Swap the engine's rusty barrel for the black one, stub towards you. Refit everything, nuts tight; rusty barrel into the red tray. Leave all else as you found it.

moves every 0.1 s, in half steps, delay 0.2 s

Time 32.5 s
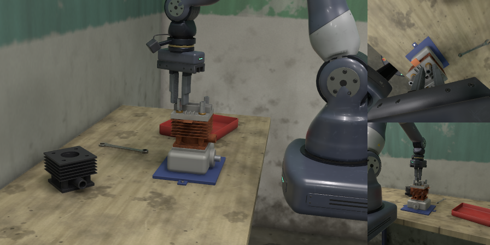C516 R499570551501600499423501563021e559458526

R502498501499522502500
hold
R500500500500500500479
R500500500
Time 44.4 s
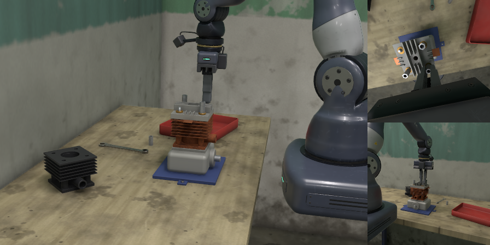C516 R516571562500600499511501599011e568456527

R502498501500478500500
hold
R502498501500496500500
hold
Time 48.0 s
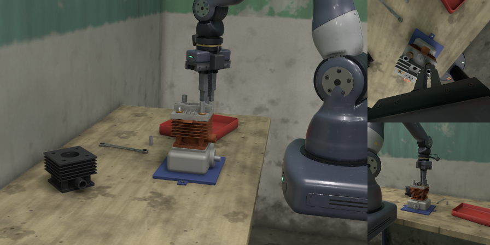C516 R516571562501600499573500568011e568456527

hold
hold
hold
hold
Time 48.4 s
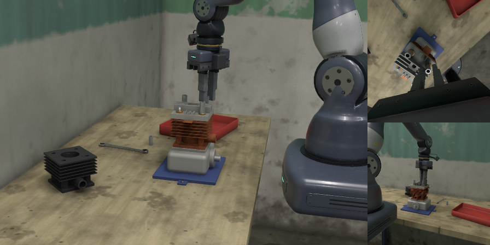C516 R516571562501600500570500572021e568456527

hold
hold
R500502500
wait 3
R502498501500544500500
R502498501500590500500
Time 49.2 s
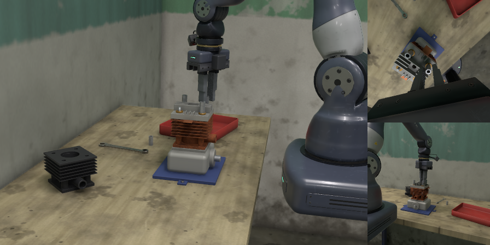C516 R516571562501600500570500572021e568456527

R500500500500606500500
R500500500499606502500
R500500500499606502500
R502498501498606499500
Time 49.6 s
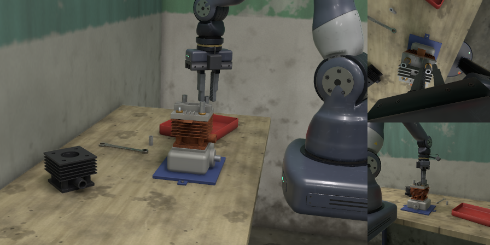C516 R516571562501600500596500526021e568456527

R500498500498606499500
R500500500500608500500
R500500500500606500500
R502500501500606500500
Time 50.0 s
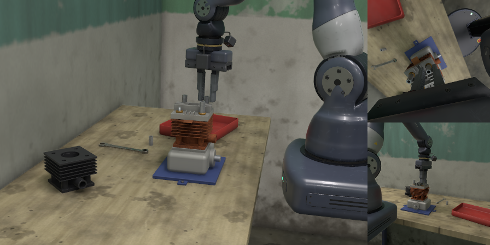C516 R516571562500600499586499449021e568456527

R502500501498606499500
R500500500498606499500
R500500500500606500500
R501498498500606500500
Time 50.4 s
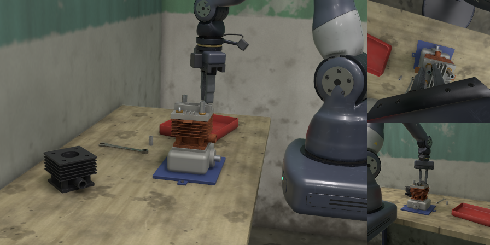C516 R516571562500600499523499403021e568456527

R501498498500606500500
R500500500500608500500
R502500501500608500500
R502500501499606502500
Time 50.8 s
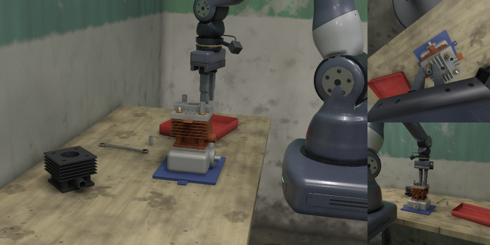C516 R516571562500600500437500422021e568456527

R500498500499606502500
R500498500498606499500
R500500500498606499500
R502500501500606500500
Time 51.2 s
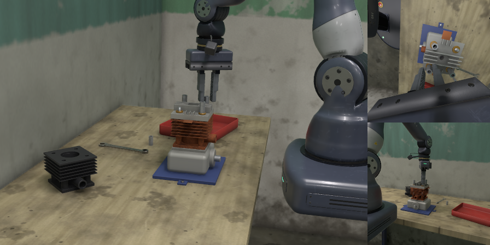C516 R516571562500600500402500481021e568456527

R502500501500606500500
R500500500500606500500
R500500500500606500500
R501498498500600500500
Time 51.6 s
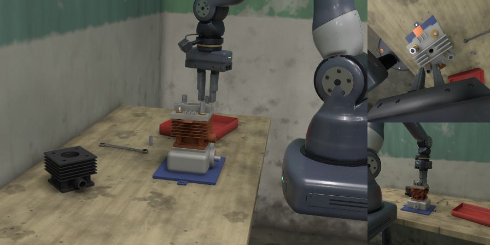C516 R516571562500600499419501558021e568456527

R501498498500562500500
R500500500
hold
R502500501500500500479
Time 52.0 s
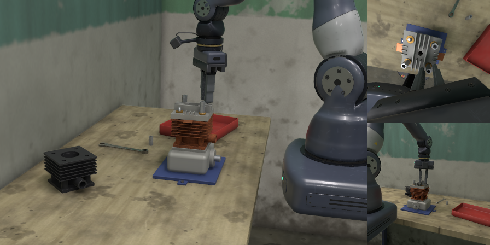C516 R516571562501600500472501596021e568456527

hold
hold
hold
R500498500500492500500
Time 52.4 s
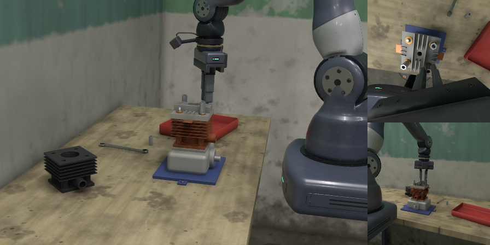C516 R516571562501600500473501596012e568456527

R500498500500456500500
R500498500500416500500
R500498500500398500500
R500498500500396500500
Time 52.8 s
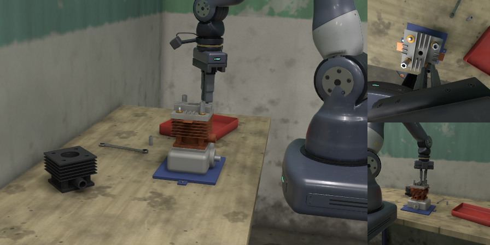C516 R516571562501600499460501592011e568456527

R500498500500394500500
R500498500500394500500
R501498498500394500500
R501498498499396502500
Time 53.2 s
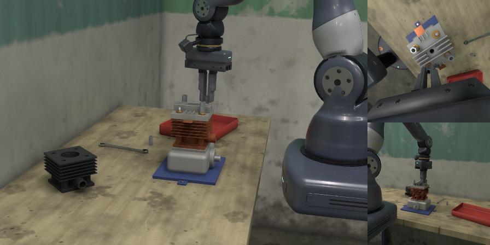C516 R516571562501600499407501537011e568456527

R503498499499394502500
R503498499500396500500
R503498499500394500500
R503498499502394501500
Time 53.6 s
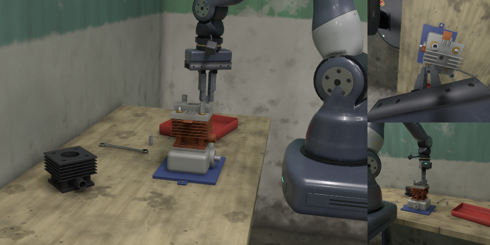C516 R516571562501600499409500459011e568456527

R503498499502394501500
R503498499500396500500
R504498501500396500500
R504498501500394500500
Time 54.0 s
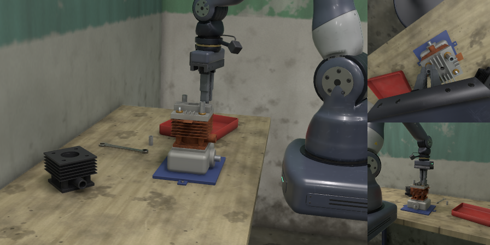C516 R516571562501600499476500403011e568456527

R504498501500394500500
R504498501500394500500
R503498502502394501500
R503498502502396501500
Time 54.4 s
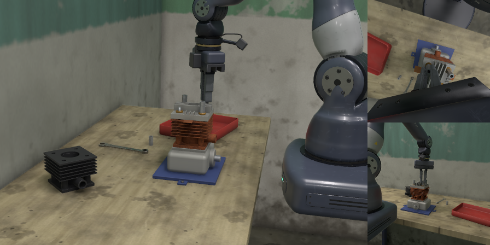C516 R516571562501600499543499410011e568456527

R503498502500394500500
R503498502500396500500
R503498502502394501500
R502498504502396501500
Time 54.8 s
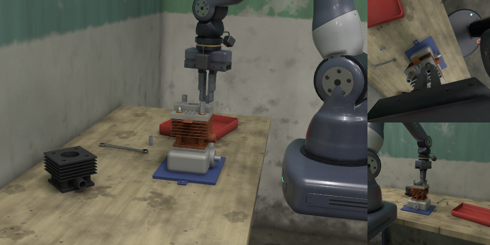C516 R516571562501600499595499468011e568456527

R502498504500396500500
R501498503500400500500
R501498503500432500500
R501498503499470502510
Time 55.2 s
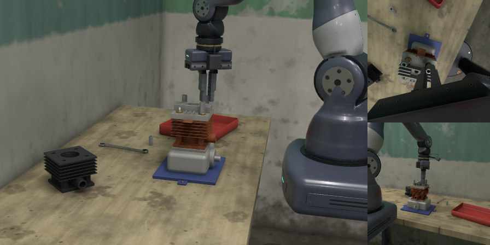C516 R516571562501600499589500545011e568456527

R501498503499490502500
hold
hold
hold
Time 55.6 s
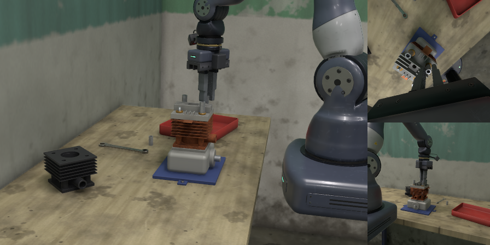C516 R516571562500600499570501572021e568456527

hold
R500500500500544500500
R500500500500590500500
R503500499500606500500
R503500499500608500500
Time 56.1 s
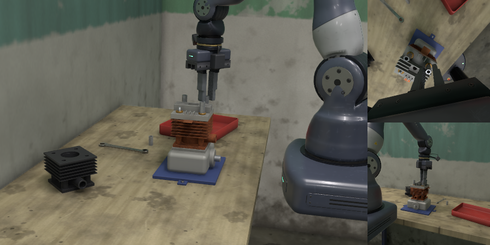C516 R516571562500600499584501554021e568456527

R500500500498606499500
R500500500498606499500
R500500500500606500500
R502498501500608500500
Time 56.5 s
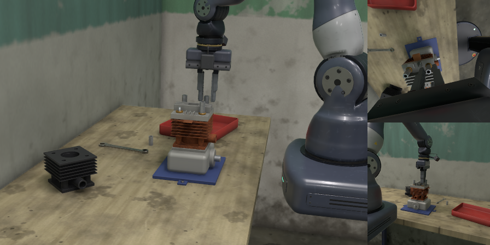C516 R516571562500600499595500467021e568456527

R502498501498606499500
R500500500498606499500
R500500500500606500500
R500500500500608500500
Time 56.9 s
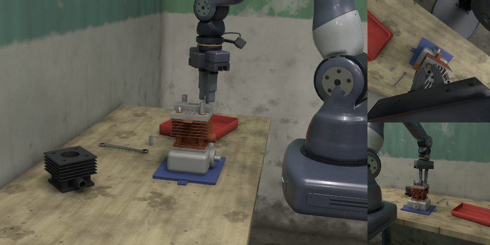C516 R516571562500600499542499409021e568456527

R501498498500606500500
R501500498498606499500
R502500501498606499500
R502500501500608500500
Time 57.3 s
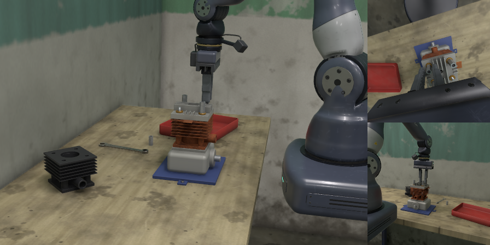C516 R516571562500600499464500407021e568456527

R500498500500606500500
R500498500500606500500
R500500500500606500500
R500500500500606500500
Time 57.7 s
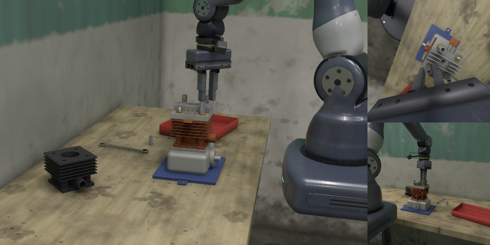C516 R516571562501600500407500462021e568456527

R500500500499608502500
R502500501499606502500
R503500499500606500500
R501498498498606499500
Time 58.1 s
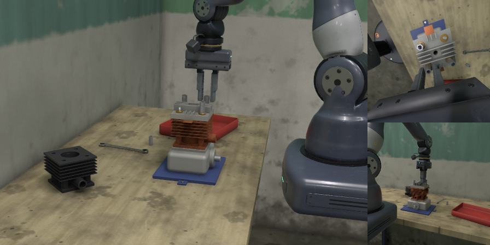C516 R516571562500600499405500531021e568456527

R500498500500606500500
R502500501500598500500
R500500500500562500500
hold
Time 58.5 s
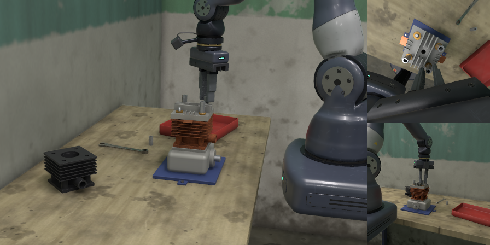C516 R516571562500600500456500590021e568456527

hold
R502500501500500500479
hold
hold
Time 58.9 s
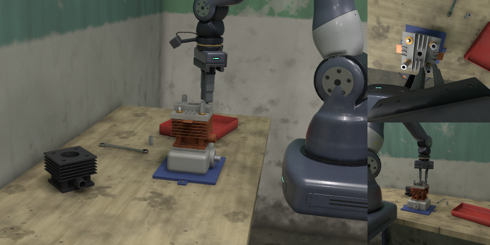C516 R516571562500600500473500596017e568456527

hold
R500500500500492500500
R500498500500454500500
R500498500500416500500
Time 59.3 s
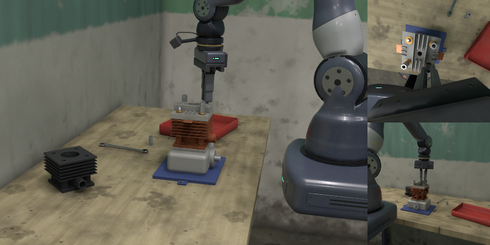C516 R516571562500600499473501596011e568456527

R500498500500400500500
R500498500500394500500
R500498500500394500500
R501498498502394501500
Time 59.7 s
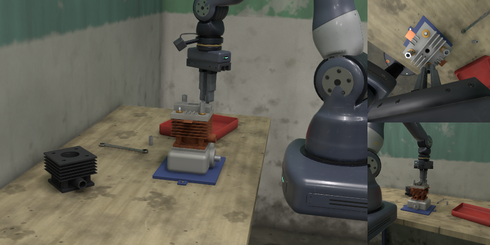C516 R516571562501600499422501562011e568456527

R501498498502396501500
R503498499500396500500
R503498499500394500500
R503498499500394500500
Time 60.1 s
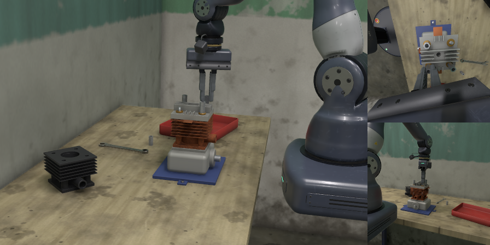C516 R516571562500600500401500488011e568456527

R503498499500396500500
R503498499500396500500
R503498499500396500500
R503498499500396500500
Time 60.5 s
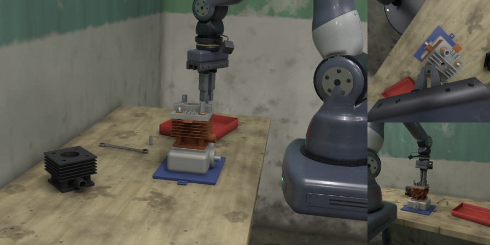C516 R516571562501600499440500420011e568456527

R504498501502394501500
R504498501502394501500
R504498501500396500500
R504500501500394500500
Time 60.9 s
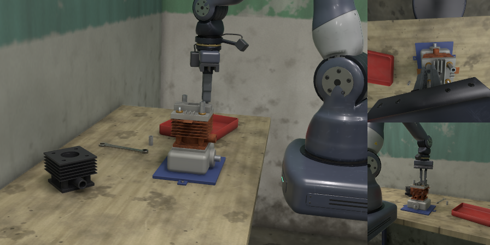C516 R516571562500600500515499401011e568456527

R503500502500396500500
R503498502500396500500
R503498502502394501500
R503498502502394501500
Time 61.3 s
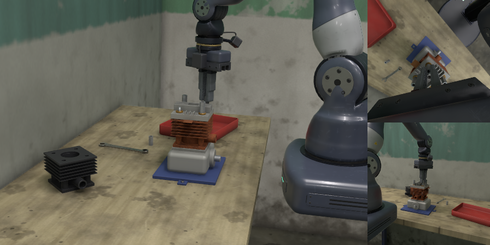C516 R516571562501600499581499441011e568456527

R503498502502396501500
R503498502502396501500
R502498504502394501500
R501500503502400501500
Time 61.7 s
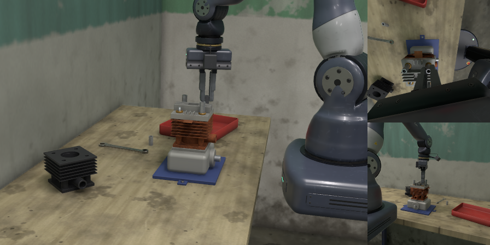C516 R516571562501600499599500517011e568456527

R501500503502434501500
R501500503500470500510
R501500503500490500500
R502500501501498503500
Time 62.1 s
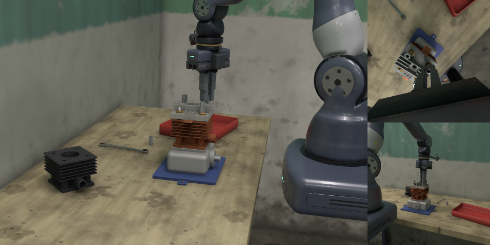C516 R516571562501600499572500570011e568456527

hold
R500498500500500500500
hold
hold
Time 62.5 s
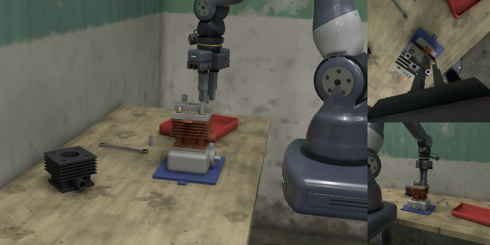C516 R516571562500600499570501572021e568456527

hold
R503500499500542500500
R503500499500584500500
R500500500500598500500
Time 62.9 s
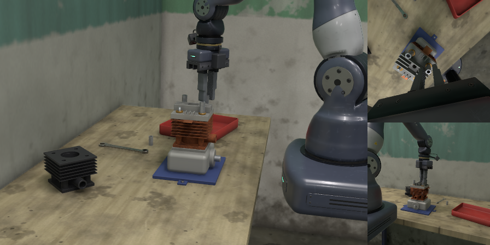C516 R516571562500600499573500569021e568456527

R500500500500600500500
R500500500500602500500
R502498501500602500500
R502498501498602499500
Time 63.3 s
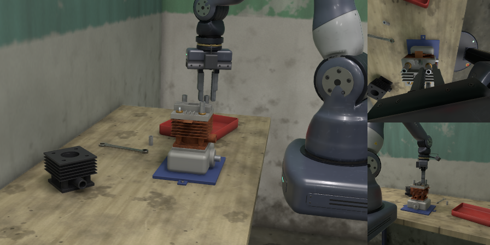C516 R516571562500600500600500502021e568456527

R500500500498600499500
R500500500500600500500
R500500500500600500500
R501500498500600500500
